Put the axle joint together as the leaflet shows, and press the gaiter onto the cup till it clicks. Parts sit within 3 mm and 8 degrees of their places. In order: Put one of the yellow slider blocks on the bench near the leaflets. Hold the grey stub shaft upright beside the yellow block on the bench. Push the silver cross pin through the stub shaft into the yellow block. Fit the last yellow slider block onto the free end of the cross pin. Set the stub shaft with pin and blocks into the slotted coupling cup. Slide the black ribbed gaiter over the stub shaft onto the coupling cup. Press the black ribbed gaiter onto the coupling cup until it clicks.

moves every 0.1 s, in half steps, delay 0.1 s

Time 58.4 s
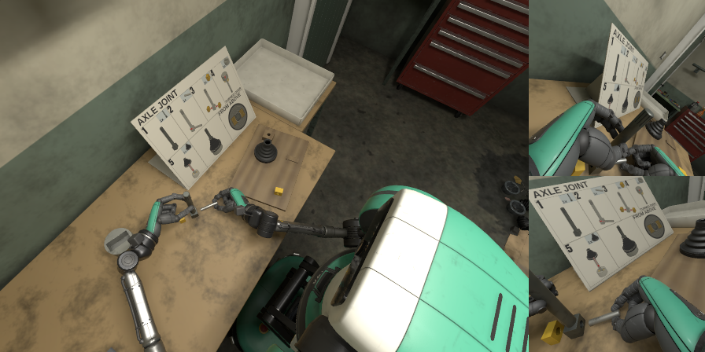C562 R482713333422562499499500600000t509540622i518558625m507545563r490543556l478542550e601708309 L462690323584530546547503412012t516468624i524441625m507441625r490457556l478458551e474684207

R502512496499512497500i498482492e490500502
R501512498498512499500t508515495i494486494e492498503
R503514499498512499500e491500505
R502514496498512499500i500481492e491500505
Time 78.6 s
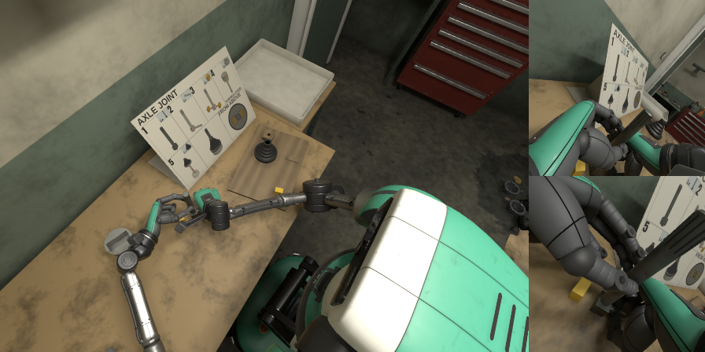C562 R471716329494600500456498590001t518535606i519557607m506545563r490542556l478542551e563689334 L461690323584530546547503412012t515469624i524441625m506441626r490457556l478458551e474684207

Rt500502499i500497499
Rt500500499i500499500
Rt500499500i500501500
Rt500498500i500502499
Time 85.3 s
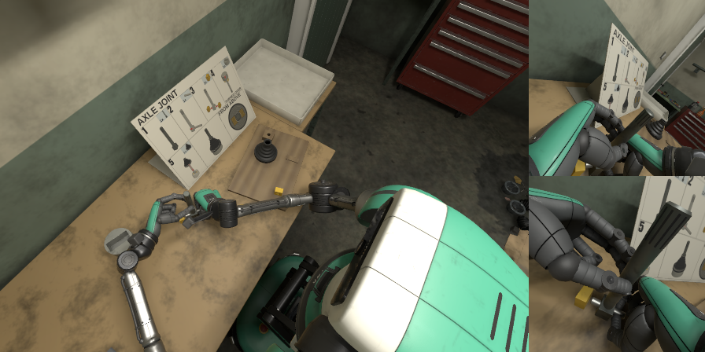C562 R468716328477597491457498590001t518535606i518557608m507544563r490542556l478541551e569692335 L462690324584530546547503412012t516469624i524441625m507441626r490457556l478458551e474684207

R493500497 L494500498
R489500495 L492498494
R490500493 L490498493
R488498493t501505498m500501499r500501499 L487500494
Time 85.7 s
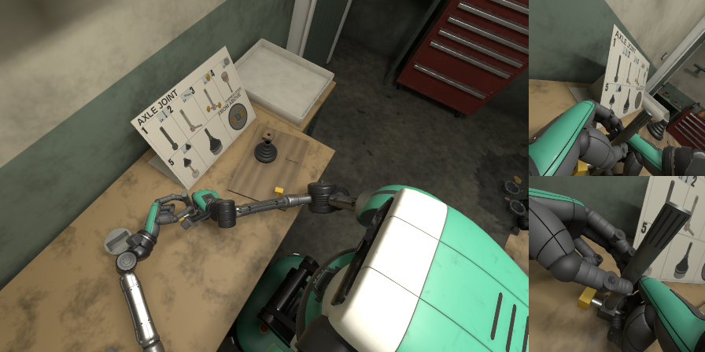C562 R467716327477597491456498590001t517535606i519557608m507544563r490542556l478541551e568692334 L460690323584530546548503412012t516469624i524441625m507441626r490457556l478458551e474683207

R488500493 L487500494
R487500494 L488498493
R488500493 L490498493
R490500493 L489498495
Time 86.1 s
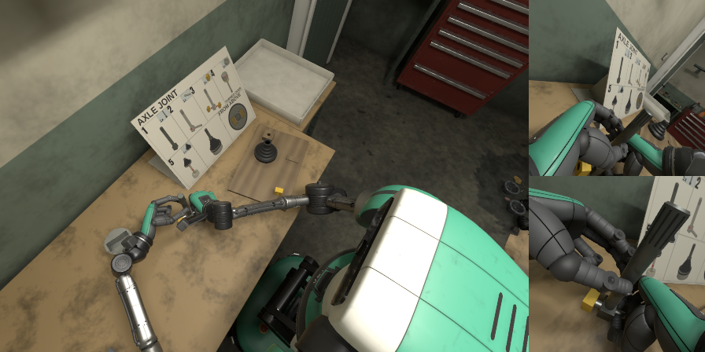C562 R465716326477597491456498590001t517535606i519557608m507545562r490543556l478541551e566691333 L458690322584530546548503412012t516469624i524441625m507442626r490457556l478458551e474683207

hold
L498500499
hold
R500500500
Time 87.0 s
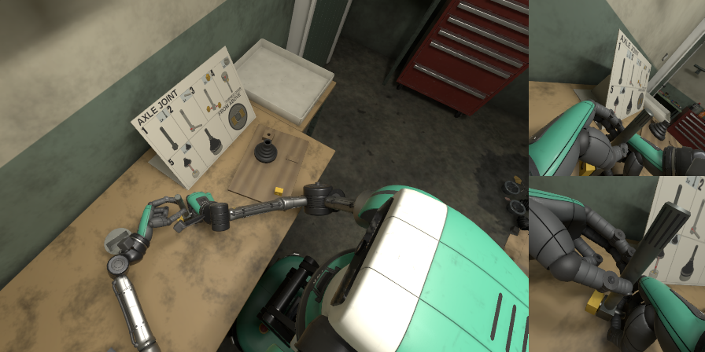C562 R463716325477597491456498590002t518534606i518558608m507545562r490543556l478541551e564691332 L456690321584530546548503412012t516469624i524441625m507442626r490457556l478458551e474683207

Rt500497500i500502500
Rt500494501i499507499m500499502r500499501l500499501
R500498500t499490501i498512500m500499505r500499502
Rt499491501m500499506r500498506l501498505
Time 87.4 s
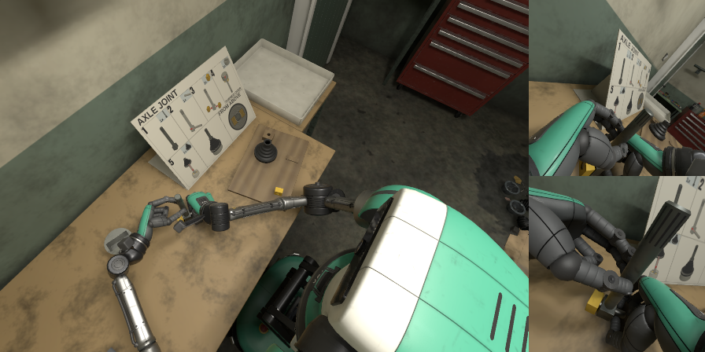C562 R463716325477597491456498590008t518530606i518561608m507545563r490542556l478541551e564691332 L456690321584530546548503412012t516469624i524441625m507442626r490457556l478458551e474683207

Rt499496500m500500506r500499504l501499504
Rm500500506
Rm500500505r500500502l500500502
hold
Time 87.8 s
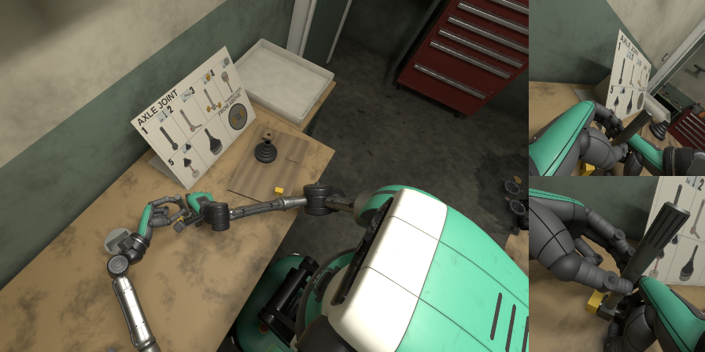C562 R463716325477597491456498590020t516522607i517571608m507544571r490541561l478540555e564691332 L456690321584530546548503412012t516469624i524441625m507442626r490457556l478458551e474683207

Rr500500502l500500502
Rr500500502
Rr500500502l501500502
R502496501r500500502
R509480504r500500502e501494513
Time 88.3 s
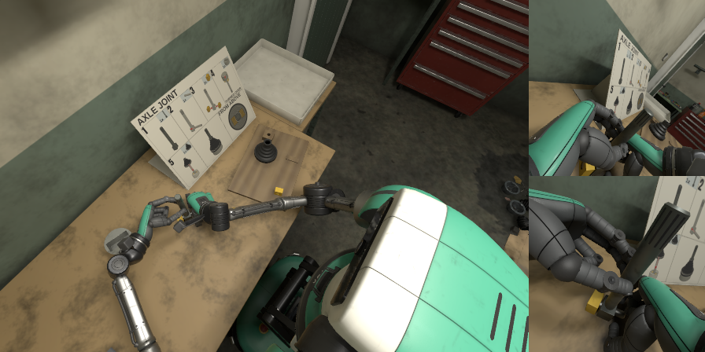C562 R463716325477597491456498590020t516523607i517571608m507544574r490541564l479539558e564691332 L456690321584530546548503412012t516469624i524441625m507442626r490457556l478458551e474683207

R519462511l500500501e507490520
R532452516497496501500
R545452522495490502500
R572464531489480506500
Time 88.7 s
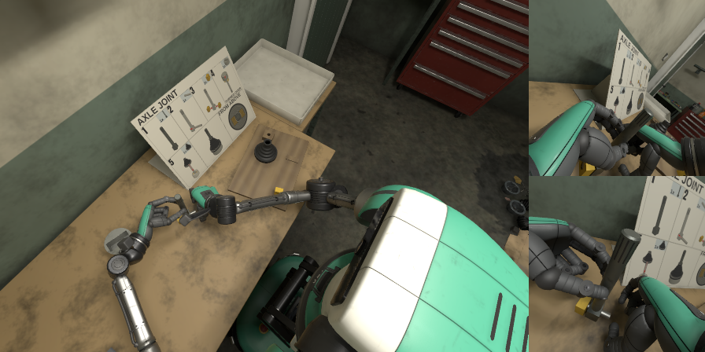C562 R468708328477597489454499589020t516523607i517571608m507544574r490541566l478539560e567690336 L456690321584530546548503412012t516469624i524441625m507442626r490457556l478458551e474683207

R594470540485470511500 L500496500
R608474546481462514500 L500484500
R615474547478460515500e664476553 L494474498
R617474548478460515500 L477474488502496501500
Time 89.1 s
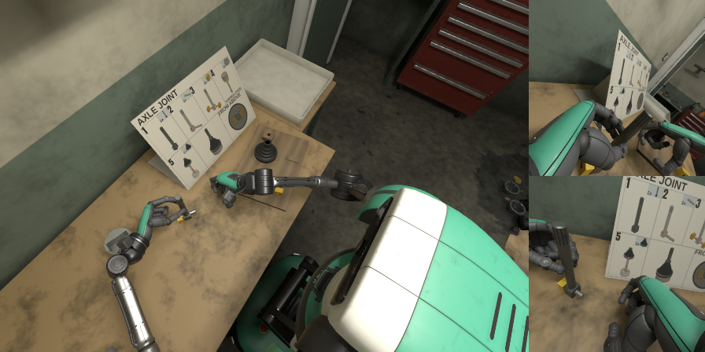C562 R488701336473592472435504575020t516523607i517571608m507544574r490541566l478539560e590691346 L456689321584530546548503412012t515469624i524442624m507441626r490457556l478458551e474682207

R617474548478460515500 L457486479502494501500t504480493i498509497m499510495
R617474548478460515500 L438494471502494501500
R614472549478460517500e639416496 L427496467502492501500
R610472549480460517500e602448474 L424498465502490501500
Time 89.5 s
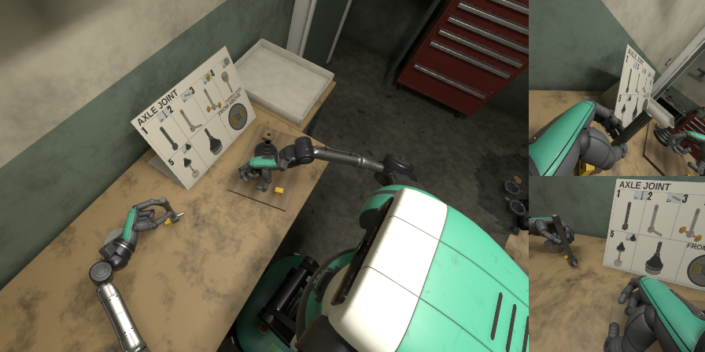C562 R514695345476584451415506552020t516523607i517571608m507544574r490541566l478539560e626677353 L446687316581530550551504414012t515469624i524441625m506442625r490457556l478458551e472681207

R606474548480462515500e566490459 L427498467502492501500
R589486536484468513500e535516459 L437498473500494500500
R567502522487476510500e516522468 L450500479500494500500
R536524507491486505500e506518481 L468510484
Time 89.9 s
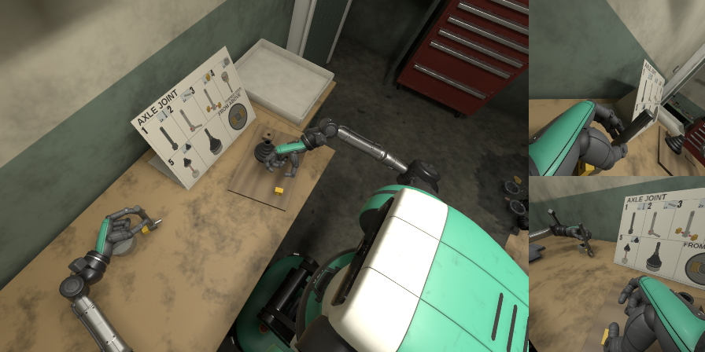C562 R534691353482574435404501528020t516523607i517571608m507544574r490541566l478539560e642672346 L431687310578530555556505417012t515469624i524441625m506442625r490457556l478458551e470677208

R511534494 L481514488
R501524492
L498500499
hold
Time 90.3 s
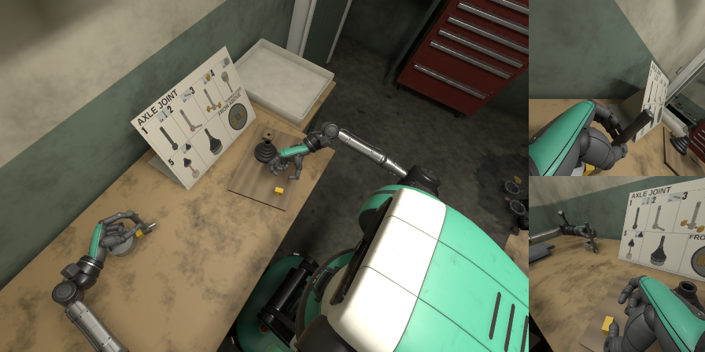C562 R537696352484572433403500524020t516523607i517571608m507544574r490541566l478539560e643675342 L427689308578529556557505418012t515469624i524441625m506442625r490457556l478458551e469677210

hold
hold
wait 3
L500498500
hold
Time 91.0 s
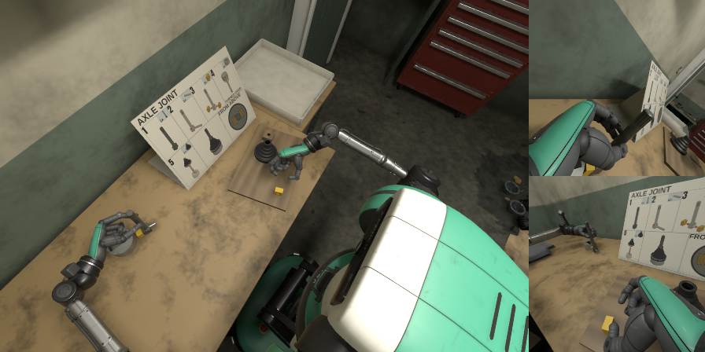C562 R537696352484572432403500524020t516523607i517571608m507544574r490541566l478539560e643675342 L427689308578530556557505418012t515469624i524441625m506442625r490457556l478458551e469677210

hold
hold
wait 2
Rt501499502i500502503
Rt501493510i498510512
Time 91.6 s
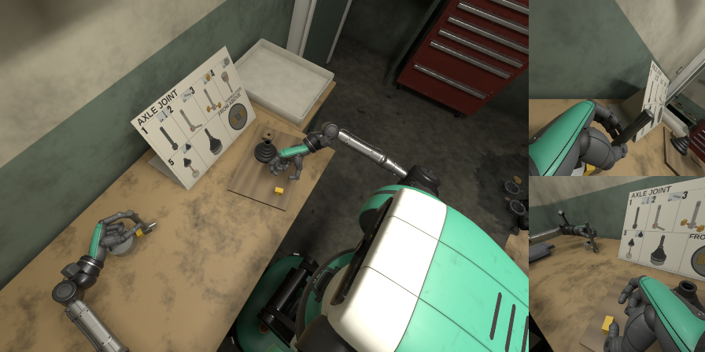C562 R537696352484572432403500524020t516523607i517571608m507544574r490541566l478539560e643675342 L427690308578530556557505418012t515469624i524441625m506442625r490457556l478458551e469677210

Rt501480516i498523516
Rt500471513i499528510
Rt498474505i501518503
Ri501510499
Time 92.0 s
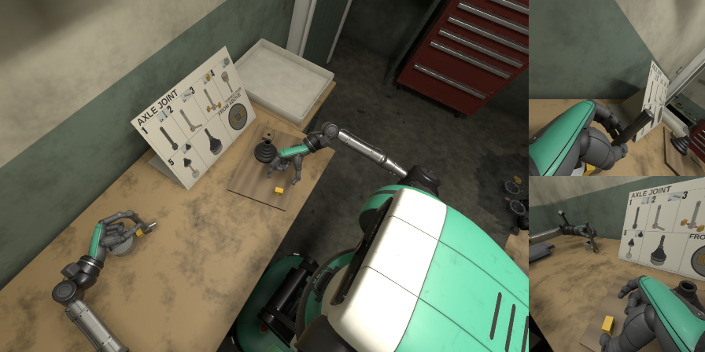C562 R537696352484572432403500524052t517503623i514596625m507544574r490541566l478539560e643675342 L427690308578530556557505418012t515469624i524441625m506442625r490457556l478458551e469677210

hold
hold
hold
hold
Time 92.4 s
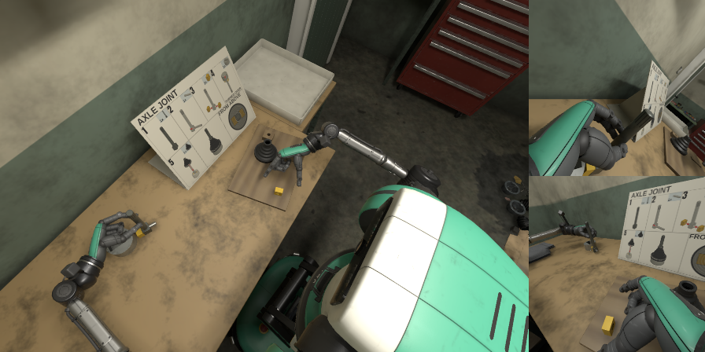C562 R537696352484572432403500524072t515488623i515606623m507544574r490541566l478539560e643675342 L427690308578530556557505418012t515469624i524441625m506442625r490457556l478458551e469677210

hold
hold
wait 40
Lt504479493i498510496m499509496
hold
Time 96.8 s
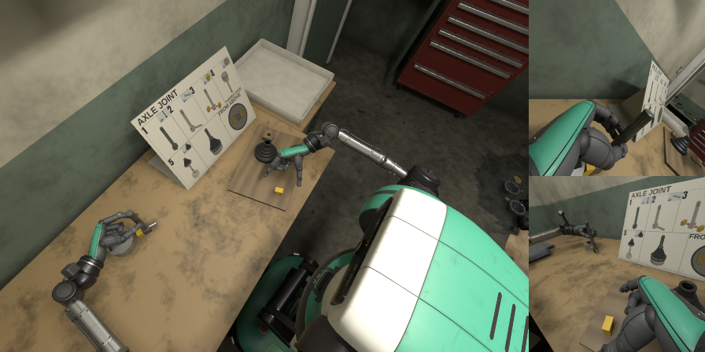C562 R537696352484572432403500524072t515488623i515606623m507544574r490541566l478539560e643675342 L427690308578530556557505418012t515469624i524441625m506442625r490457556l478458551e469677210

hold
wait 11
Lm500508496
hold
hold
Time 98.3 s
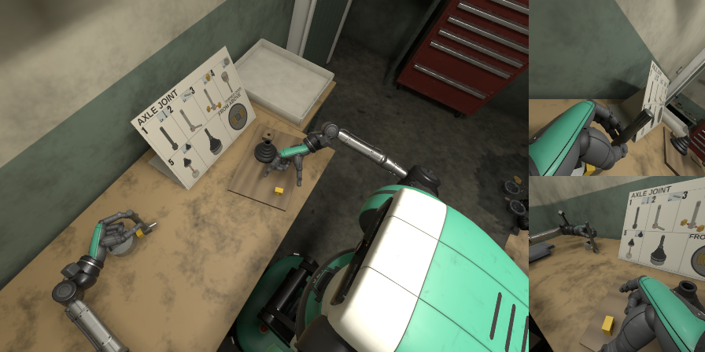C562 R537696352484572432403500524072t515488623i515606623m507544574r490541566l478539560e643675342 L427690308578530556557505418012t515469624i523441625m505442625r490457556l478458551e469677210

hold
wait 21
Lt503479492m500507497
hold
hold
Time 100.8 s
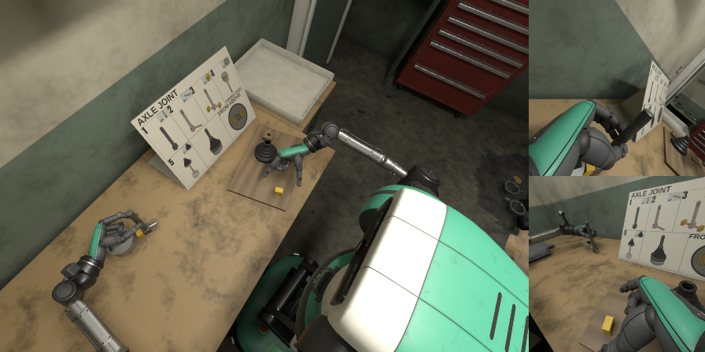C562 R537696352484572432403500524072t515488623i515606623m507544574r490541566l478539560e643675342 L427690308578530556557505418012t515469624i523441625m505442625r490457556l478458551e469677210

hold
hold
hold
hold
hold
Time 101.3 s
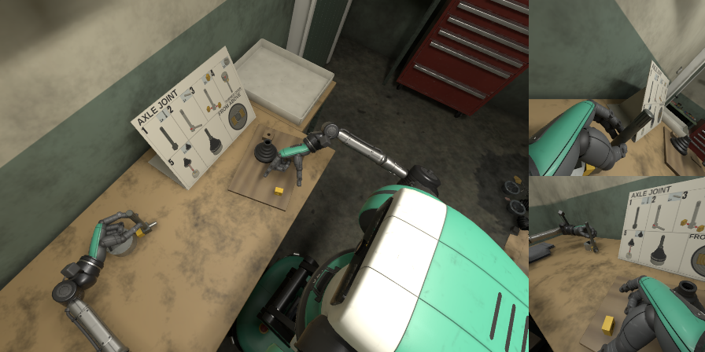C562 R537696352484572432403500524072t515488623i515606623m507544574r490541566l478539560e643675342 L427690308578530556557505418012t515468624i523441625m506441625r490457556l478458551e469677210

hold
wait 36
R501514494500498500500t500509502i500491502
R498526488t500514502i500485502
R498530488501498498500t500516501i500484501
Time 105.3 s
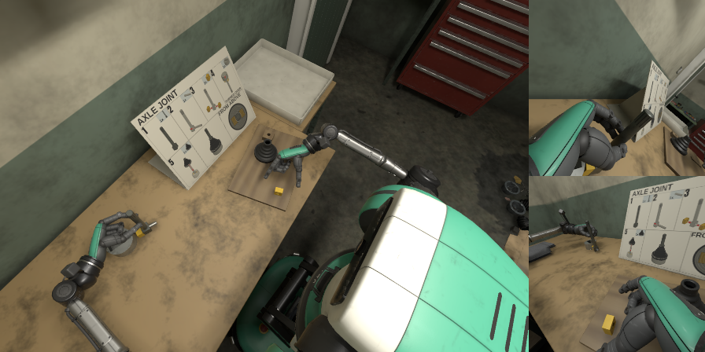C562 R537698351484572432403501523064t516493624i515600625m507544574r490541566l478539560e643676342 L427690308578530556557505418012t515468624i523441625m506441625r490457556l478458551e469677210

R498528488t500511500i500488500
R498524488t500510500i500488500
R500522489t500512500i500488500
R499522491t500502500i500497500
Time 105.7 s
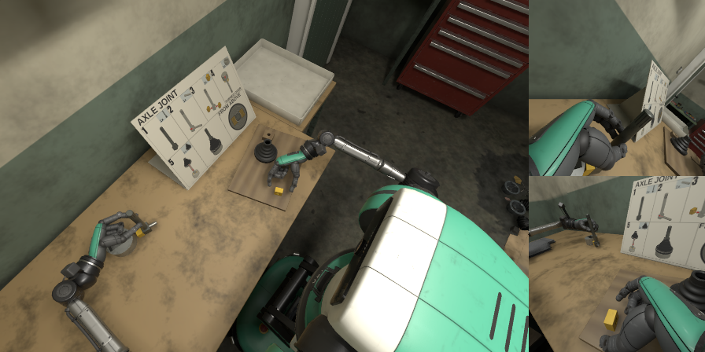C562 R537704349485572432403501522039t516509625i515582625m507544574r490541566l478539560e643677341 L427690308578530556557505418012t515468624i523441625m506441625r490457556l478458551e469677210

R499520491t500505500i500496500r500500499l500500499
Rt499500500r500499500l501500500
R501502498t500503500i500496500
Rt500504500
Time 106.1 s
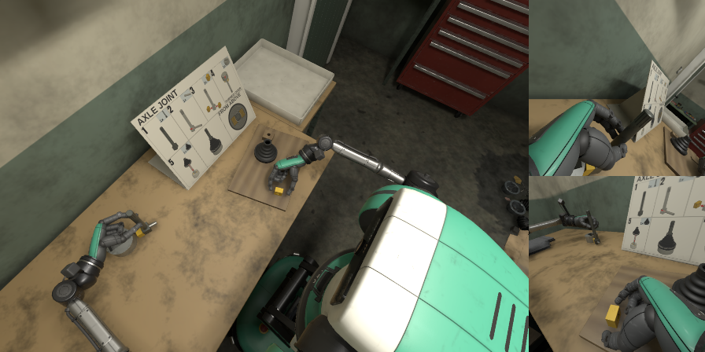C562 R536707347485572432403501523031t515514625i515577626m507544574r490540566l479539559e643678339 L427690308578530556557505418012t515468624i523441625m506441625r490457556l478458551e469677210

Rt500505500 Lt504480493m500509496
Rt500502500i500497500
Rt500506499i500492499m500500499r500501498l500500499
Rt500501500i499500500m500500501r500501500l499500500
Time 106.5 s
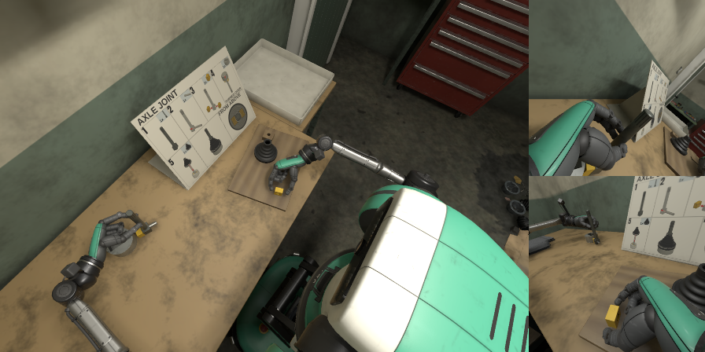C562 R536707347485572432403501523025t515518625i515573625m507544574r490540566l479539559e643678339 L427690308578530556557505418012t515468624i523441625m506441625r490457556l478458551e469677210

Ri500503500l500500501
Rr500500501l500500501
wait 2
Rt500506500i500495500
hold
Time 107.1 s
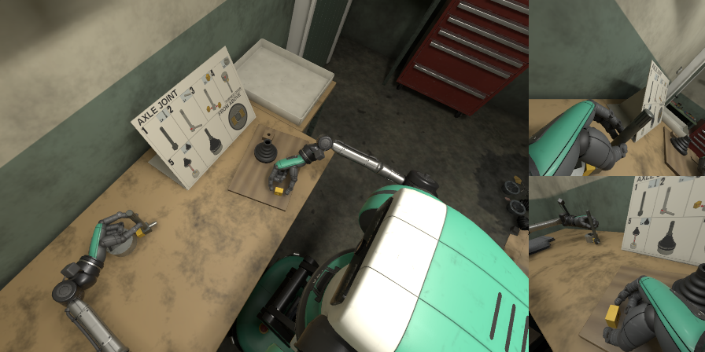C562 R536707347485572432403501523025t515519625i515574625m507544575r490540566l478539560e643678339 L427690308578530556557505418012t515468624i523441625m506441625r490457556l478458551e469677210

Rt500506500i500495500
Rt500505500i500495500
Rt500505500i500495500
R501498498t500505500i500495500
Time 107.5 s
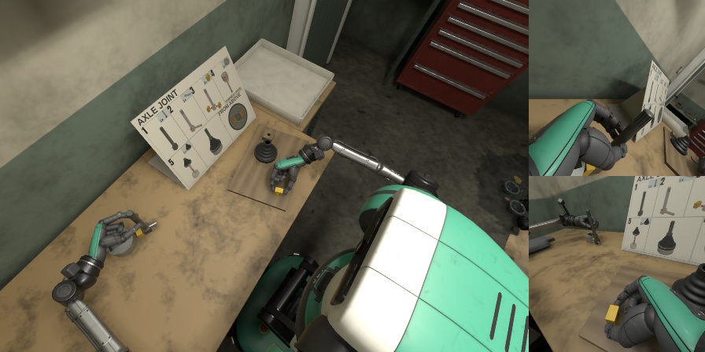C562 R536707347485572432403501523015t515526625i515568625m507544575r490540566l478539560e643678339 L427690308578530556557505418012t515468624i523441625m506441625r490457556l478458551e469677210

Rt500504499i500496499m500500499l500500499
Rt500509497i501491497m500500497r500500498l500500498
Rt501514496i502486496r500500497l501500497
Rt501515495m500500497r500500497
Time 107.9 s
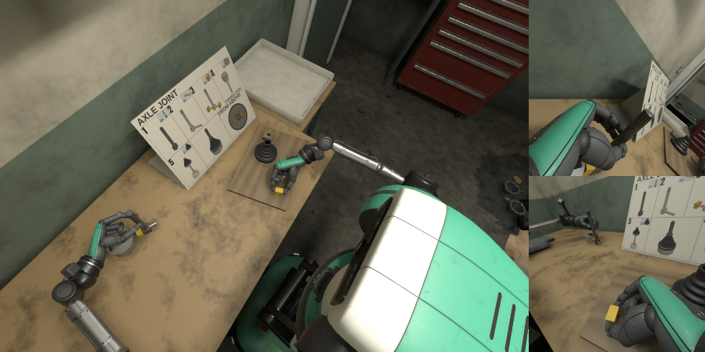C562 R536707347485572432403501523012t515528625i515566625m507544573r490540565l478539559e643678339 L427690308578530556557505418012t515468624i523441625m506441625r490457556l478458551e469677210

Ri502486496m500500497r500500497l501501497
Rm500500497r500500497
Rt501514496m500500497r500500497l500500498
Rm500500497r500500497l500500498
hold
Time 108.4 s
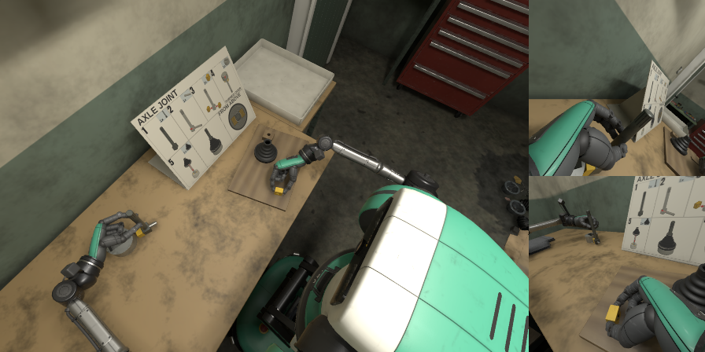C562 R536707347485572432403501523011t515529624i515566625m507544568r490540560l479540555e643678339 L427690308578530556557505418012t515468624i523441625m506441625r490457556l478458551e469677210

R503488499m500500497r500501497l500501498
R503468499
R491456496498502499500m500500497l500501498
R473456491498506499500
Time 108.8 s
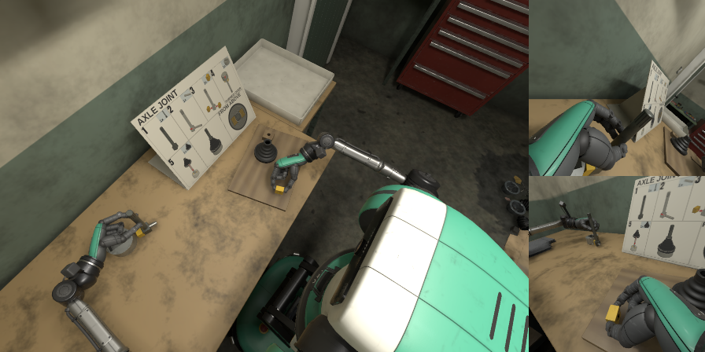C562 R536703347485572432403502523011t515529624i515566625m507544565r490541557l478541552e643678340 L427690308578530556557505418012t515468624i523441625m506441625r490457556l478458551e469677210

R447468482500512500500m500501498r500501499l500501499
R420486474502520501500
R400498468499524502500
R393502465499526502500r499501499
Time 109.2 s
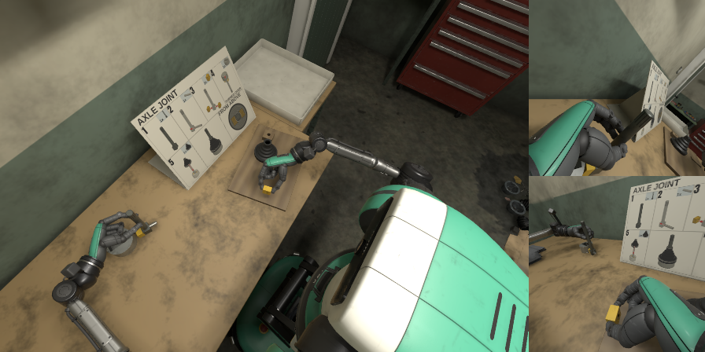C562 R522698343478572434406502533012t515529624i515566625m507545562r490542556l478542551e638676346 L427690308578530556557505418012t515468624i523441625m506441625r490457556l478458551e469677210

R389500464501528503500
R389500464500528504500e406560490
R389500464500526504500e397564477
R389502464501526503500e392558469
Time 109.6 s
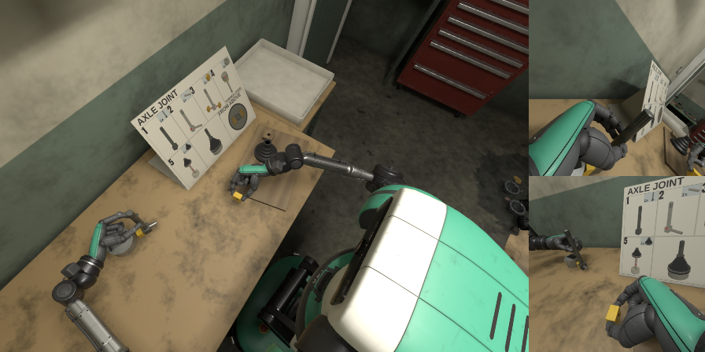C562 R498699336465572440414501551012t515529624i515566625m507545562r490543556l478542551e621685348 L427690308578530555557505418012t515468624i523441625m506441625r490457556l478458551e469677210

R389502464502528501500
R390502462501528503500
R390500462501528503500
R388500463501528503500
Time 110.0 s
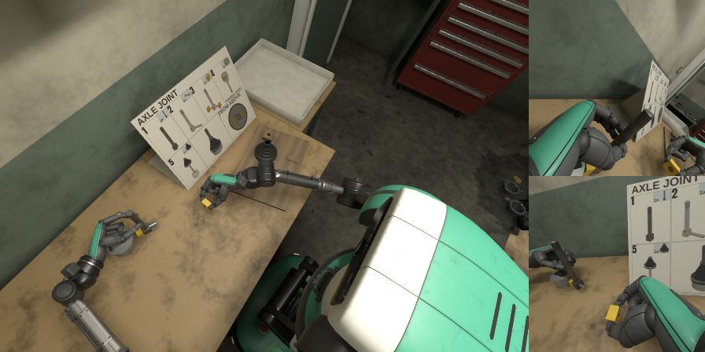C562 R477699330455572447424500565012t515529624i515566625m507545562r490543556l478542551e597696341 L427690308578530556557505418012t515468624i523441625m506441625r490457556l478458551e469677210

R392502462502528501500e394506448
R398504463500526500500e404486470
R414508467499520502500e421474490
R435518474502514501500e444476498
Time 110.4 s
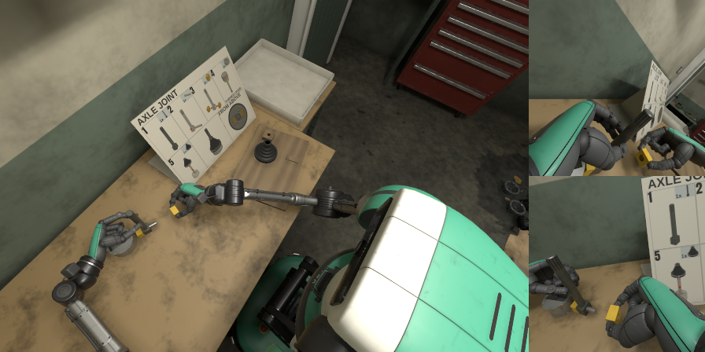C562 R450700322444571458439499579012t515529624i515566625m507545562r490543556l478542551e575697331 L427690308578530556557505418012t515468624i523441625m506441625r490457556l478458551e469677210

R459530480502508501500e467482501
R476536485e484490502
R489528491500502500500e494498498
hold
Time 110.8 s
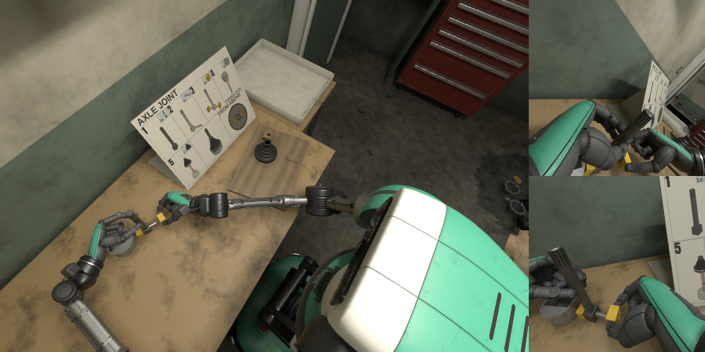C562 R442707318442571461443498582012t515529624i515566625m507545562r490543556l478542551e566692332 L427690308578530556557505418012t515468624i523441625m506441625r490457556l478458551e469677210

R501502498
hold
hold
hold
hold
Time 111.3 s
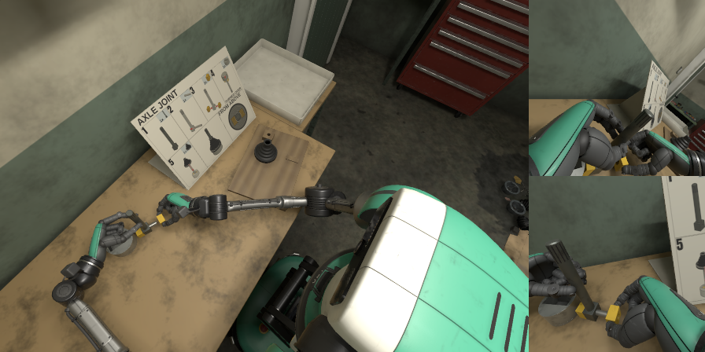C562 R442708318442571461444498583012t515529624i515566625m507545562r490543556l478542551e566693331 L427690308578530556557505418012t515468624i523441625m506441625r490457556l478458551e469677210

R495504496 L498496495
R490510493500502500500 L494496493498500499500
R486512492 L492500492497502497500
R487512490503502499500 L496502494
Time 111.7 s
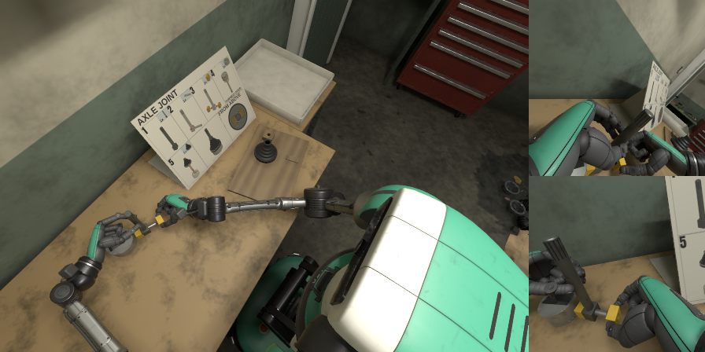C562 R440709317441571462444499583012t515529624i515566625m507545562r490543556l478542551e565693330 L426690307578530555557504418012t515468624i523441625m506441625r490457556l478458551e469676210

R493508495 L499502497
hold
hold
R499500497498502499500
R497500497499502497500
